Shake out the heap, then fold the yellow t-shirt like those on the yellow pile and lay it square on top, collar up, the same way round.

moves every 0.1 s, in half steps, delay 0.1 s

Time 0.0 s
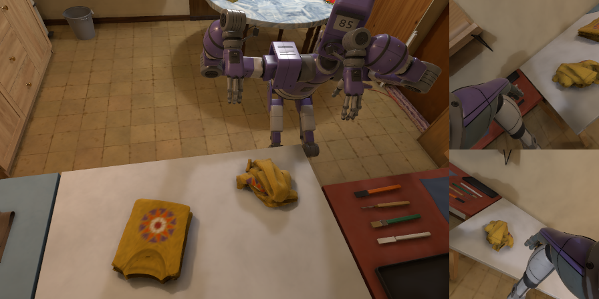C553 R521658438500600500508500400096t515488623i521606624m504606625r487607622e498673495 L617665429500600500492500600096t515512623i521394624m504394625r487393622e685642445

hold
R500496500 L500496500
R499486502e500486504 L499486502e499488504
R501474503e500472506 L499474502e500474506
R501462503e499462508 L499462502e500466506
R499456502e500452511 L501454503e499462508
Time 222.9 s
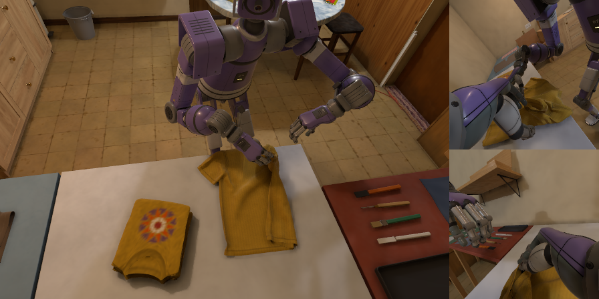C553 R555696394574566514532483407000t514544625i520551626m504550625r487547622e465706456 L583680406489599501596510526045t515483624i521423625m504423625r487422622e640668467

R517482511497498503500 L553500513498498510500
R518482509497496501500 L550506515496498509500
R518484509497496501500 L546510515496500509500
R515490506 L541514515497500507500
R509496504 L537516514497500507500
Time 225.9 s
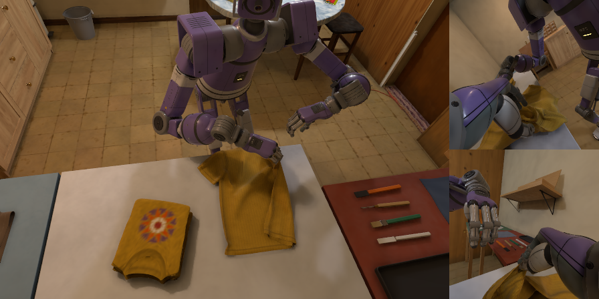C553 R560691391563576513566456440000t513544625i520550626m504551625r487547622e457700433 L579683415478598498595522523040t515481624i521426625m504426625r487425622e641673479

R500500494489490500500 L480502503
R500500496491490501500 L480500503500502500500
R500500496491490501500 L480500503
R500500496491490501500 L482502502
R500500496493492502500 L484502503
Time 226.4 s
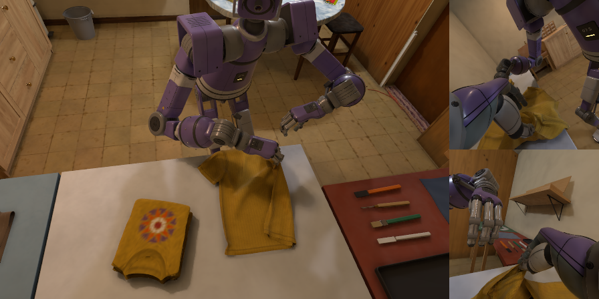C553 R560691389561578512572451451000t513544625i520550626m504551625r487547622e454697429 L573684416479598499595521523040t515481624i521426625m504426625r487425622e639674476

R500500496493494502500 L487500501
R501500498 L492500499
hold
L500500500
hold
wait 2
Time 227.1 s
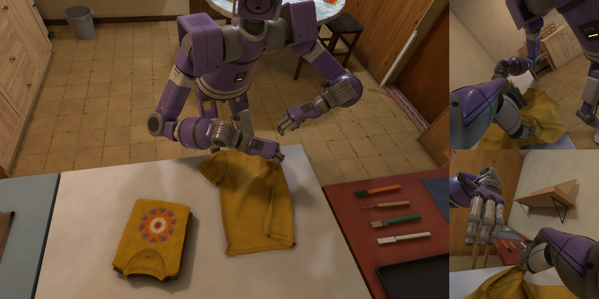C553 R560691389560579511574450455000t513545624i520550626m504551626r487547622e453696426 L571684416479598499595521523040t515481624i521426625m504426625r487425622e638675475

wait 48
L492506499501502498500t500505500i500495500m500495500r500495500
L482512496501502496500
L479516494501500496500
L478518492500500496500
L475522493500500494500
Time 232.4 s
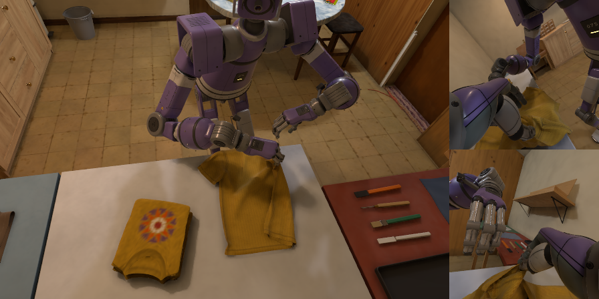C553 R560691389560579511574450455000t513545624i520550626m504551626r487547622e453696426 L567687415481598500596519522049t515485624i521421625m504421625r487420622e637676473

L475522493502500494500
L475524493502500494500
L475526493500500494500
L476528491500500494500
L478530492500500494500
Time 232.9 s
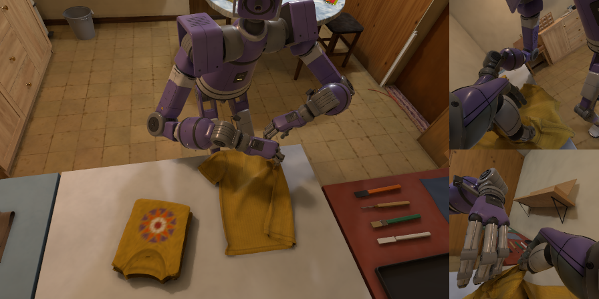C553 R560691389560579511574450455000t513545624i520550626m504551626r487547622e453696426 L561693413487599501597512522049t515485624i521421625m504421625r487420622e633679468

L481532493500500494500
L483532494500500494500
L485534494500500494500
L487534495500500494500
L491532495
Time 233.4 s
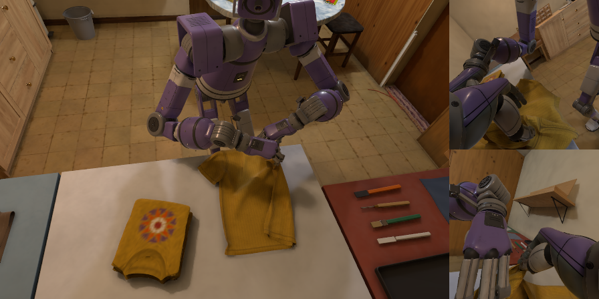C553 R560691389560579511574450455000t513545624i520550626m504551626r487547622e453696426 L556703411493600502597506522049t515485624i521421625m504421625r487420622e628682465

L493534495501500496500
L493534497501500496500
L493534497500500496500
L495532496500500496500
L495528496501500496500
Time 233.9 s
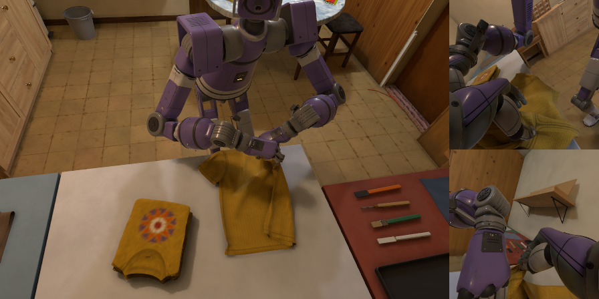C553 R560691389560579511574450455000t513545624i520550626m504551626r487547622e453696426 L554712410497600503597502522049t515485624i521421625m504421625r487420622e625685465

L497526497
L498522499499500497500
L500514500
L500504500
hold
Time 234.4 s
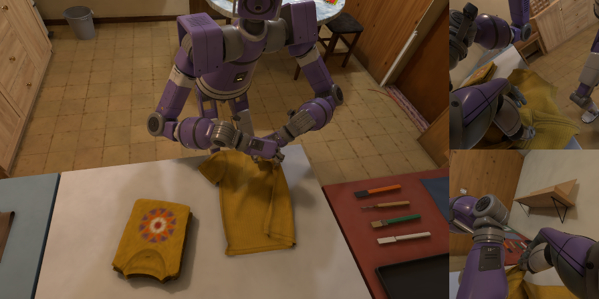C553 R560691389560579511574450455000t513545624i520550626m504551626r487547622e453696426 L554717410499600503598500522049t515485624i521421625m504421625r487420622e624687465

hold
Lt500494500i500505500m500505500r500505500
hold
Lt500494500i500505500r500505500
Lt500496500i500505500m500505500r500505500
Lt500497500i500505500r500505500
Lt500497500i500505500m500505500r500505500
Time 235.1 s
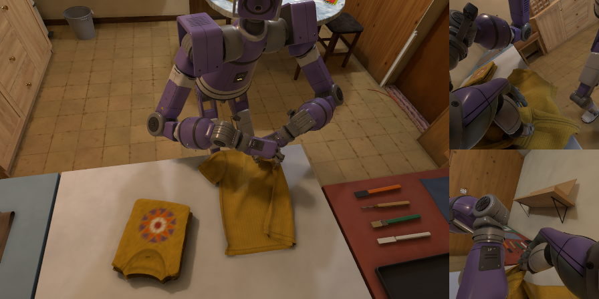C553 R560691389560579511574450455000t513545624i520550626m504551626r487547622e453696426 L554717410499600503598500522035t515478624i521429625m504428625r487428622e624687465

Lt500497500i500505500m500505500r500505500
Lt500496500i500505500r500505500
Li500505500m500505500r500505500
Lt500496500i500505500m500505500r500505500
Lt500496500i500505500r500505500
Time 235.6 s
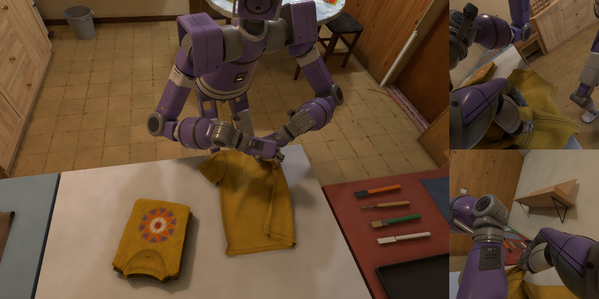C553 R560691389560579511574450455000t513545624i520550626m504551626r487547622e453696426 L554717410499600503598500522024t516474624i521436625m504434625r487434622e624687465

Lt499496500i500505500m500505500r500505500
Lt499496500i500505500m500505500r500505500
Lt500496500i500506500m500505500r500505500
Lt500496500i500506500m500505500r500506500
Lt500495500i500506500m500505500r500506500
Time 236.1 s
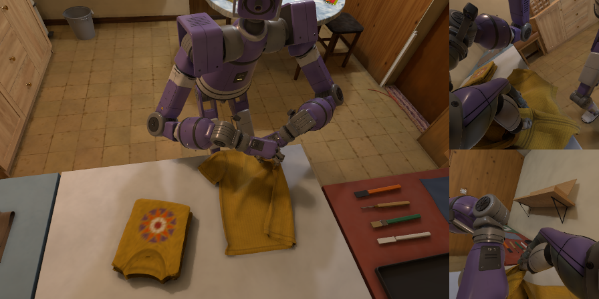C553 R560691389560579511574450455000t513545624i520550626m504551626r487547622e453696426 L554717410499600503597500522011t515468624i521443626m504442625r487442622e624687465

Lt500495500i500506500m500505500r500506500
Lt500495500i500506499m500505500r500506500
Lt500495500i500506498m500505500r500506500
Lt500494500m500505500
Lt500493500m500506500
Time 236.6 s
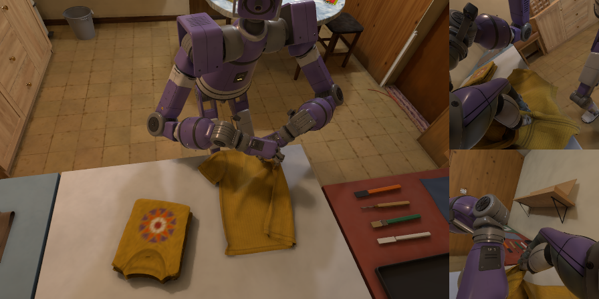C553 R560691389560579511574450455000t513545624i520550626m504551626r487547622e453696426 L554717410499600503598500522000t515464625i521450625m504448626r487451622e624687465

Lt501490497i499505498m500503498
Lt502478491i498512495m501507496
Lt504467485i497519492m501510494
Lt505465483i497521490m501511494
hold
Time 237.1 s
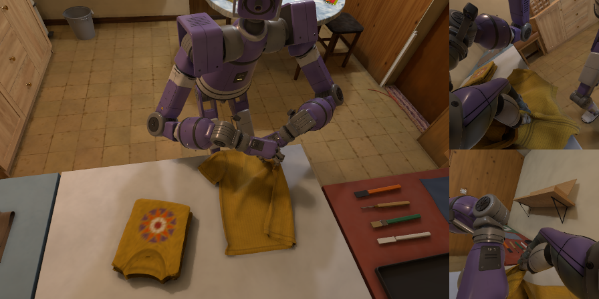C553 R560691389560579511574450455000t513545624i520550626m504551626r487547622e453696426 L554717410499600503598500522000t514462625i522450626m503450625r487453622e624687465

Lm502510495
Lt505467484
hold
hold
hold
Li496521490
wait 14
R494504500500498500500 L499496502
R488506498499498502500 L499490504
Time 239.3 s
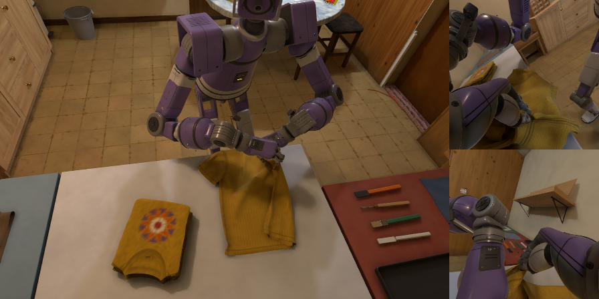C553 R560691389560579511574450456000t513545624i520550626m504551626r487547622e453696426 L554717410499600503598500522000t514460625i522450626m502452625r487453622e624687465

R484506498497498501500 L498486506502500501500
R482508497 L496486505
R482510497499498502500 L495486507
R482512497499498502500 L495486509
R480512497497498501500 L495488509503500499500
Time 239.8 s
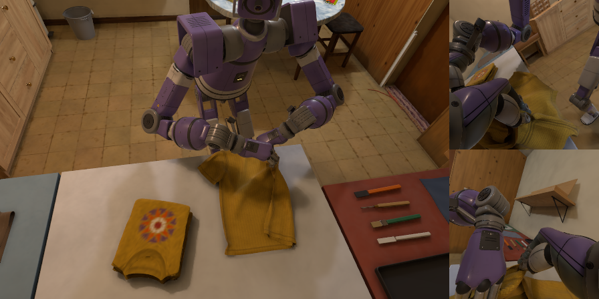C553 R555694388559580511576450458000t513545624i520550626m504551626r487547622e449693427 L553713411499600504597500522000t514460625i522450626m502452625r487453622e624686465

R480514497497496503500 L495490509
R480516497 L494492511
R480516497497498501500 L494494511
R481518499497496503500 L493498512502500501500
R481518499498496506500 L493500512
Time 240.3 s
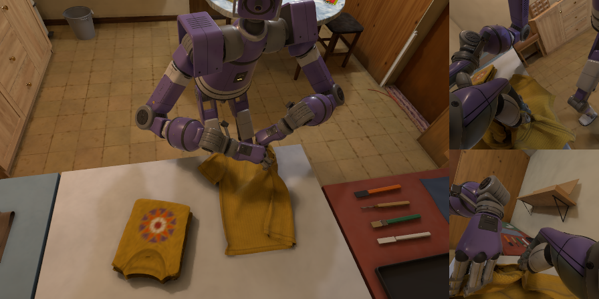C553 R549699387557582511578451462000t513545624i520550626m504551626r487547622e442689429 L551711414499600505597500522000t514460625i522450626m502452625r487453622e624686464

R484518498499496504500 L493500512
R485520499497496503500 L491500512
R485518499497498503500 L491500514502500501500
R485518499497498503500 L491500514
R488518498497496503500 L491500512
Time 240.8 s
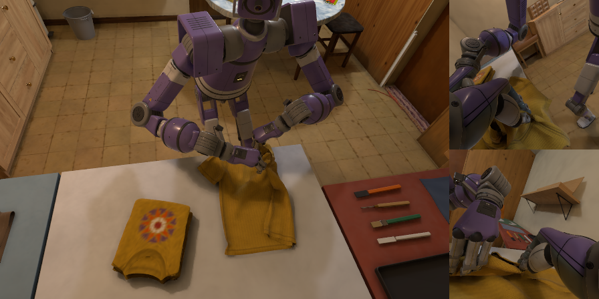C553 R545703387554583510580452465000t513545624i520550626m504552626r487547622e439688430 L549711418499600506598500522000t514460625i522450626m502452625r487453622e624687465

R490518498499496504500 L491500512
R492516499499498504500 L494500511
R494514500 L495500509502500501500
R496508500
L499500504
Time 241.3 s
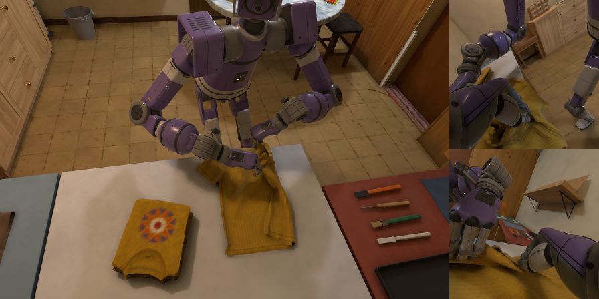C553 R543708387552585510582453467000t513545624i520550626m504552626r487547622e438687431 L547711420499600507598500522000t514460625i522450626m502452625r487452622e623687466

hold
hold
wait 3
R496504499499498502500 L501504498
R494510498 L499506497
R493514497499500502500 L499508497
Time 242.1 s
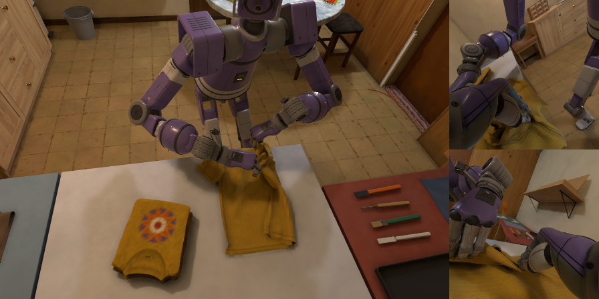C553 R542709387551585510583454468000t513545624i520550626m504552626r487547622e438686431 L547712420499600507598500522000t514460625i522450626m502452625r487452622e623688466

R491516496 L500510496
R489518496 L500512496
R489518496499500502500 L500512496
R489518496 L500510496
R489518496499500502500 L500510496
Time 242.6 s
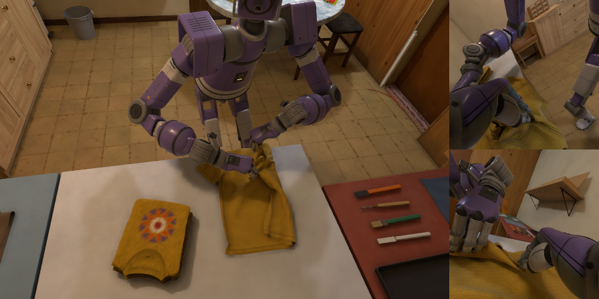C553 R539713386550586510583455468000t513545624i520550626m504552626r487547622e437686432 L547715419499600507598500522000t514460625i522450626m502452625r487452622e623688467

R489518496499500502500 L500510496
R489518496499500504500 L500510496
R493514497 L501508498
R494512498 L501506498
R496506499 L501504498
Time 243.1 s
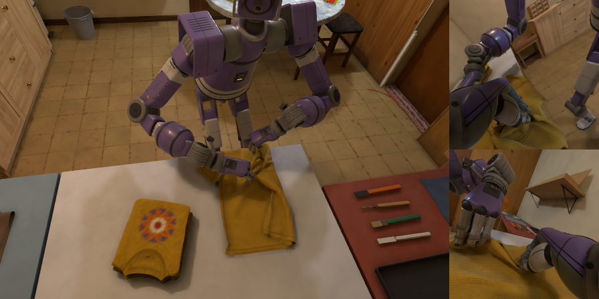C553 R537717385549587509584456468000t513545624i520550626m504552626r487547622e436686433 L547717418499600507598500522000t514460625i522450626m502452625r487451622e622689467

hold
R498500499
hold
Rt506530485i499483493 Lt505467484i497520490
Rt504519491i500491496m501497496r500506501 Lt503478491i498510496m502501498r500495500
Rt503495499i501506500m500510500r500513501 Lt502501498i499492500m501489500r500487501
Rt502483501i500518500m500515500r499521500 Lt501517500i500480500m501480500r499479500
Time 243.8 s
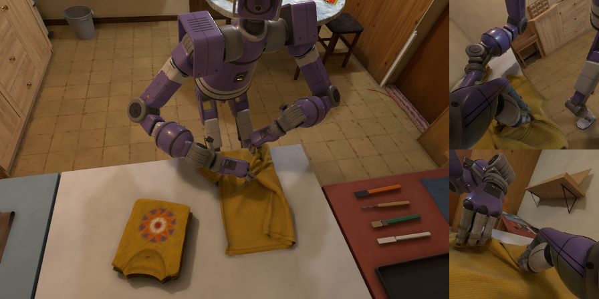C553 R536718385549587509584456468000t513546624i521552626m504553625r487550622e436686434 L547717418499600507598500522000t514460625i521449626m503450625r487449623e622689467

Rt502477501i499518500m500513499r500515499 Lt502521500i500480500m501482500r501484499
Rt501477500i499516499m500512500r501508499 Lt501520501i500483499m501486500
Rt500489500i500506500m500506500r501506500 Lt500508500i500493499m500492500r501494499
Rt499497500 Lt500501500m500496500
Ri500499500 Lm500499500
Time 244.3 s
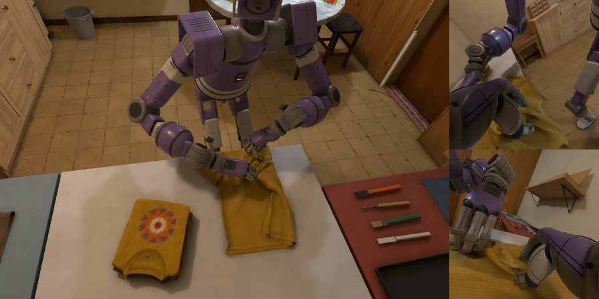C553 R536718385549587509584456468035t515521624i521571626m504570625r488569622e436686433 L547717418499600507598500522037t515480624i521427625m504428625r487429622e622689467

Rt500502500
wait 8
R500498500 L500498500
R496490500 L500488500
R489480500 L500474500
R485474501 L500466500
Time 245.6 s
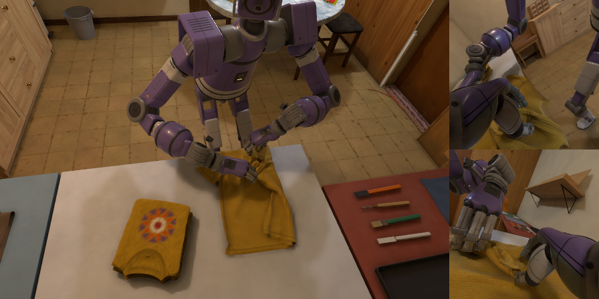C553 R536716385549587509584456468032t515523624i521570625m504570625r488571622e435686433 L547716418499600507598500522036t515479624i521427625m504428625r487427622e622689467

R483472500 L500464500
R481470499499498502500 L500464500
R479468499498496506500 L503462499498498499500
R477468498496492509500 L506462496496496499500
R475466497495490509500 L510462491496496499500
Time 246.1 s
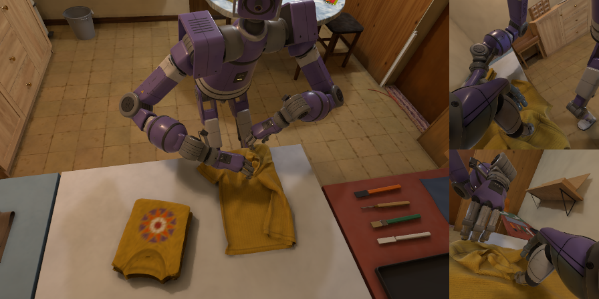C553 R530708385546588509586458470032t515523624i521570625m504570625r488571622e430680432 L547705418499600506597500523036t515479624i521427625m504428625r487427622e623686463

R474466495494490511500 L516462487498496499500
R474466496494490511500 L519460484498494499500
R474468495494490511500 L522464481498496499500
R474470495494490511500 L526466476498496499500
R472470494494492511500 L530468473496496499500
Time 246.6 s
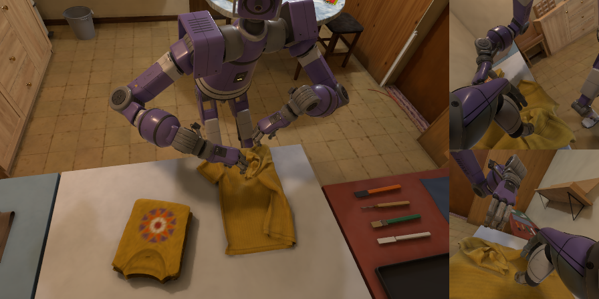C553 R523699383536593507592466481032t515523624i521570625m504570625r488571622e425670427 L552695413499600503596500527036t515479624i521427625m504428625r487427622e625681459

R474474495496492509500 L530472473496496499500
R476476495496492509500 L531474473498496499500
R477480493495492509500 L531478473498496499500
R479482494495492507500 L529480474497496501500
R481486495497494507500 L523484479
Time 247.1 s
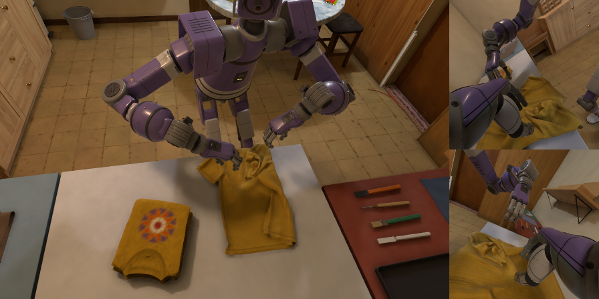C553 R516693382528596505596473490032t515523624i521570625m504570625r488571622e422662425 L560688406500600501595500531036t515479624i521427625m504428625r487427622e629676456

R488492498 L513492488498498499500
L504498495
hold
L500500500
R501500498 L498500499t500499500i500501500m500501500r500501500
R501500485499498502500 L482500497t500496499
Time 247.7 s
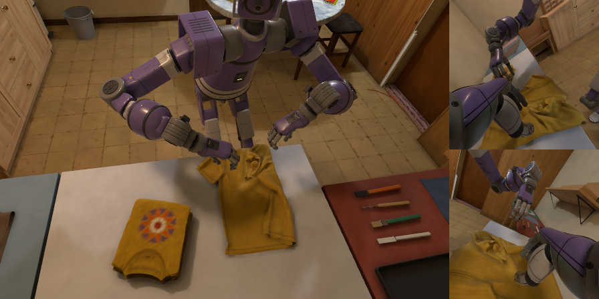C553 R514691381525597505597475492032t515523624i521570625m504570625r488571622e421659424 L563686403500600500595500532036t515479624i521427625m504428625r487427622e630674456

R502502471499496504500 L465502496500498500500t500499500
R504504461499496504500 L453504493500496500500t500497500
R505504457499496504500 L450504492500494500500t500494499i500502500m500502500
R504504455496496505500 L446504490500494500500t500501500i500501500m499500500
R505506453496496505500 L443508492500494500500
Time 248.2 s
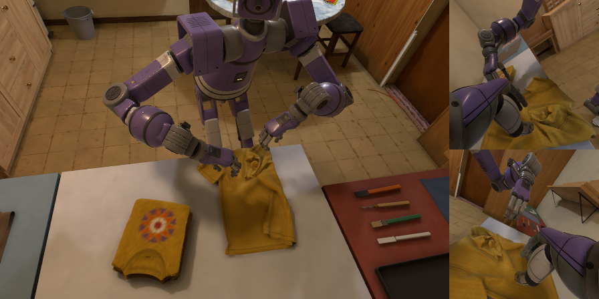C553 R514692372521598505598479496032t515523624i521570625m504570625r488571622e427662416 L552687402500600500593500536029t515474624i521429625m504429625r487428622e622676449

R506508451498496506500 L439510492500494500500m500499500
R506510449497494507500 L437512491500494500500
R507512447497494507500 L433512490500494500500
R508514445495494507500 L433514490500492500500
R508514443495494507500 L431516489499492502500
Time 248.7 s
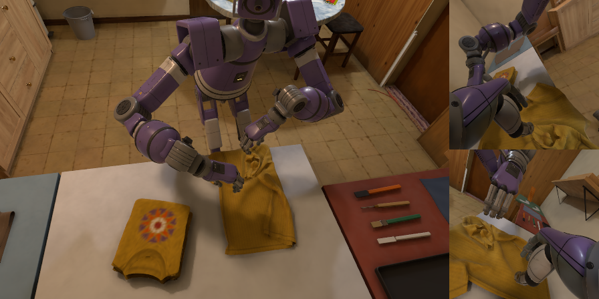C553 R516694360516599504599484501032t515523624i521570625m504570625r488571622e436666408 L536690399501600500592499540034t515478624i521429625m504429625r487428622e613677442

R508514443497494507500 L429518490499492502500
R507518443497494507500 L429522490500490500500
R507520443497494507500 L429526490498490499500
R509524441497494507500 L429530490497490501500
R510526446497496507500 L433532492499490502500e458500486
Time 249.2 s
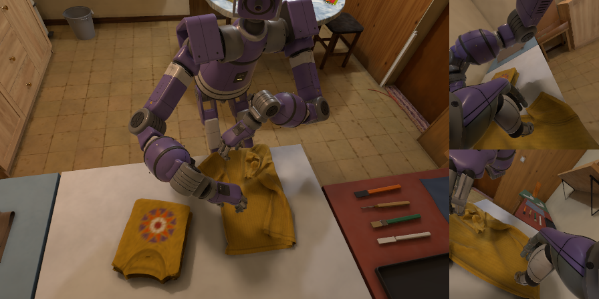C553 R517699344509600502599491507032t515523624i521570625m504570625r488571622e450668397 L517695396501600501588499548034t515478624i521429625m504429625r487428622e598680436

R508528450496496505500 L438534494500492500500e472484479
R507528453496496505500 L445534492498492499500e481476478
R507530460497496507500 L452536492499492502500e482480480
R506530466498496506500 L459536495499492502500e484486485
R504532472499496504500 L469538497499494502500e487488489
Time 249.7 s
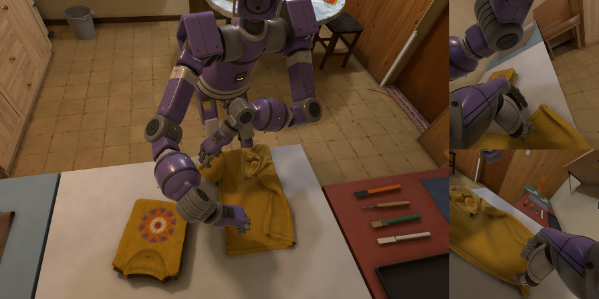C553 R519707330503600501599497512032t515523624i521570625m504570625r488571622e464666389 L500705394501600501583499555034t515478624i521429625m504429625r487428622e588676431

R502532477499496504500 L471540498499496502500e488490491
R503532482497498503500 L477542498500496500500e485502499
R502530484 L484538498500496500500e485512507
R501518492499500502500 L490524498e491510507
R501506498
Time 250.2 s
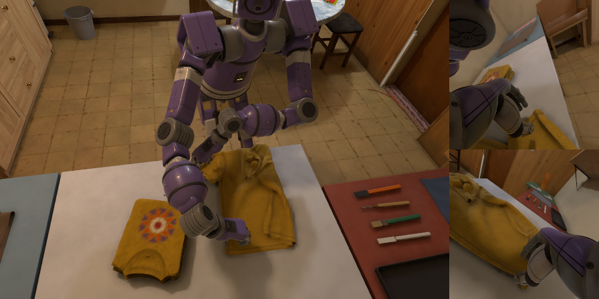C553 R520716324501600500599499515032t515523624i521570625m504570625r488571622e474664386 L493716394500600501581499559034t515478624i521429625m504429625r487428622e584676430

hold
hold
R496506499 L502506501
R494514498 L503512499500498500500
R494518498 L501518498
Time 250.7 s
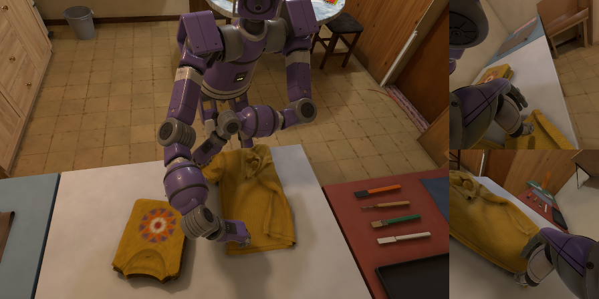C553 R520717324500600500599500515032t515523624i521570625m504570625r488571622e474665386 L493717394500600500581500559034t515478624i521429625m504429625r487428622e584676430

R494518498 L500520500500498500500
R494518500 L500518500
R494514500 L503514499
R498508499 L502508501500498500500
L500504500
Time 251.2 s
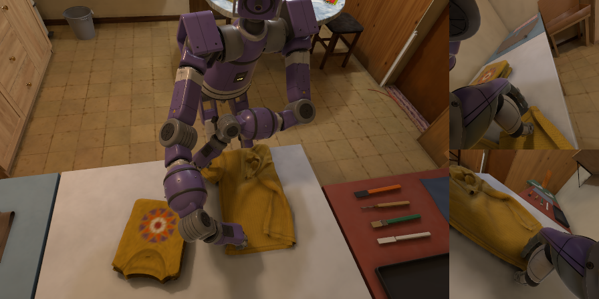C553 R518722324500600500599500515032t515523624i521570625m504570625r488571622e476665386 L493722393500600500580499561034t515478624i521429625m504429625r487428622e584679432

R500500500
hold
hold
R500502500 L500502500
R500504500 L500504500
R500504500 L500504500
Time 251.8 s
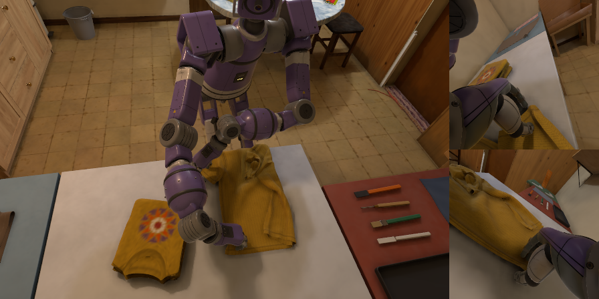C553 R518722324500600500599500515032t515523624i521570625m504570625r488571622e476665386 L493723393500600501579499561034t515478624i521429625m504429625r487428622e583679432

L500504500
R500502500 L500506500
R500504500
L500506500
R500502500
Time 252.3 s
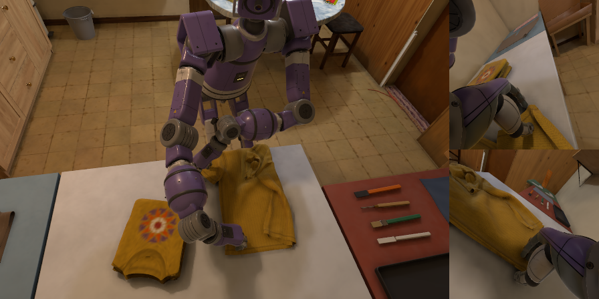C553 R518723324500600500599500515032t515523624i521570625m504570625r488571622e476665386 L493723393500600501579499561034t515478624i521429625m504429625r487428622e583679432

R500504500
L502504501
hold
Lt500500501
Ri501501500
hold
Rt500503500i500498500m500498500r500497500 Lt500497500i500501500m500503500r500503500
Rt500505500i500496500m500495500r500494500 Lt500494500i500503501m500505500r500505500
Rt500505500 Lr500505500
Rt500505500i500496500m500495500r500494500 L500504500t500494499i500504500m500505500r500505500
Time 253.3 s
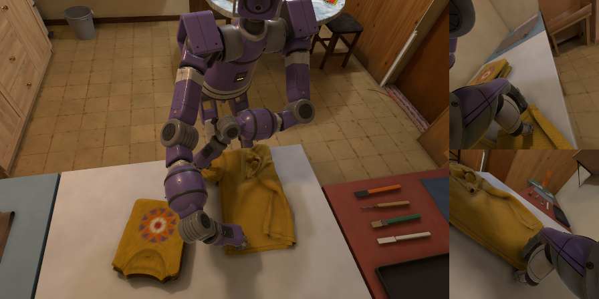C553 R518723324500600500599500515026t515526624i521568625m504567625r488567622e476665386 L493723393500600501579499561029t515475625i521431625m504432625r487431622e583679432

Rt500504500i500496500m500495500r500494500 Lt500494500i500506500m500505500r500505500
Rt500504500i500496500r500494500 Lt501494500i500506500m500505500r500505500
R498504499t500504500i500496500m500495500r500494500 Li500505500m500505500r500505500
Rt500504500i500496500m500495500r500494500 Lt501494500i500506500m500505500r500505500
Rt500505500i500496500r500494500 Lt500494500i500506500m500505500r500505500
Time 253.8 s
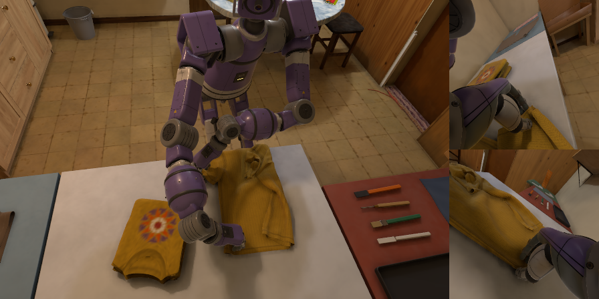C553 R518723324500600500599500515015t515532624i521562625m504561625r488559622e476665386 L493723394500600501579499561015t515469625i521438626m504439625r487439622e583679432

R498506499t500505500i500495500m500495500r500494500 Lt500493500i500506500m500505500r500505500
Rt499505500i500495500m500495500r500494500 Lt500493499i500507499m500505500r500506500
R498504499t500505500i500495500m500495500r500494499 Lt500492499i500507500m500505500r500506500
Rt500505500i500495500m500495500r500495499 Lt501493499i500506500m500505500r500506500
Rt500506500i500494500m500495500 L501504498t501495500i500506499m500505500r500506500
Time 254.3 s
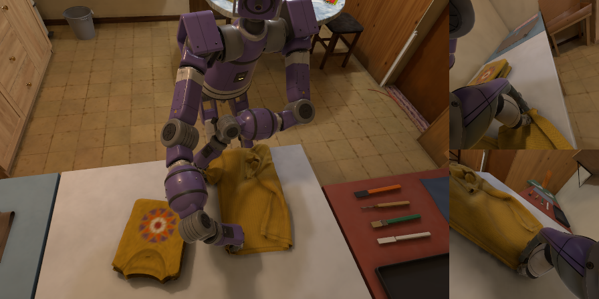C553 R518723324500600500599500515003t515538625i521556626m504555625r488549622e476665386 L493723394500600501579499561001t514463625i521446626m504446626r487447622e583679432

Rt500507500i500494500m500495500 Lt501499499i500507498m500506499r500505500
Rt500508499i500493499m500494500 Lt501491498m500503499
Rt500506498i500495499m500498499 Lt502479492i498513495m500505496
Rt501520494i499487496m501492497 Lt503467486i497518492m501508495
R496504499t503533487i498481492m501489495 Lt504464483i497521490m501509495
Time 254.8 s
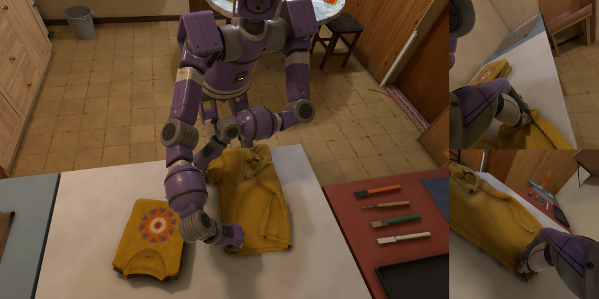C553 R518723324500600500599500515000t515538626i522553627m503552627r488547621e476665386 L493723393500600500579500561000t515462625i522449626m504450626r487453622e583679432

Rt504540482i497477489m501487494
R498506499
hold
R500504500
Ri498486493
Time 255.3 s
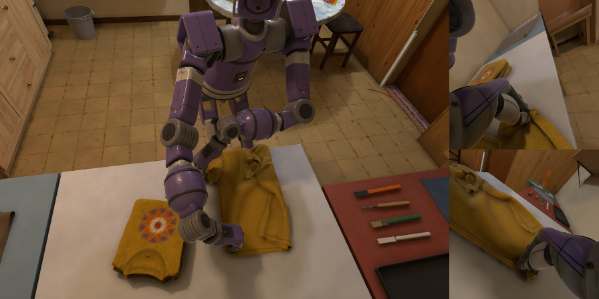C553 R518723324500600500599500515000t512546625i521545623m501552627r488547621e476665386 L493723394500600500579500561000t515461625i521448626m504450625r487453622e583679432

hold
hold
Rt507533484i497485492m504486493
hold
hold
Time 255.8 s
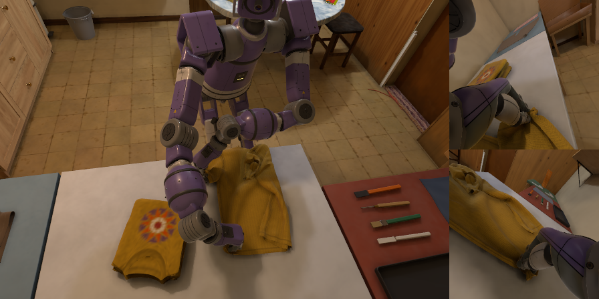C553 R518723324500600500599500515000t513546624i522545624m503552627r488547621e476665386 L493723393500600500579500561000t515461625i521448626m504450625r487453622e583679432

hold
hold
hold
hold
R499504502
L501506498
hold
hold
R500506500 L500504500
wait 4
R502498501499500502500 L506494500499502502500
R506492502500500504500 L512484502499504502500
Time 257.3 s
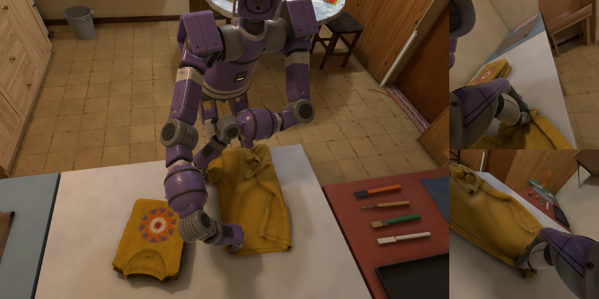C553 R518723324500600500599500515000t514547624i522546624m505553627r488547621e476666386 L493723394500600500579500561000t515461625i521448626m504450625r487453622e584679432

R509484504500500506500 L516476504499506502500
R512478502498500506500 L518470504499508502500
R510478502498500506500 L518468503499506504500
R510480502500500506500 L516472504499506504500e527478491
R509482504500500506500 L515474506499506502500e526476488
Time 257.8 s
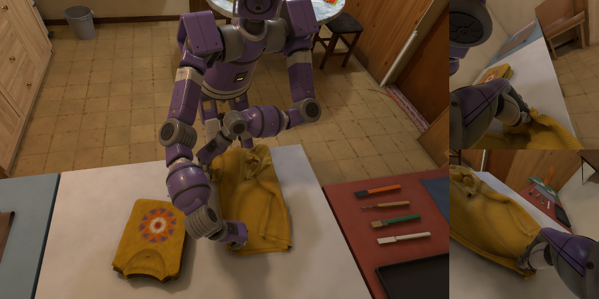C553 R520718324494600499599506515000t514547624i522546624m505553627r488547621e475665386 L498716395497600499583503556000t515461625i521448626m504450625r487453622e591676431

R508484501500498504500 L511478504499506502500
R502490501 L508488501
R502496501500500500500
L500500500
hold
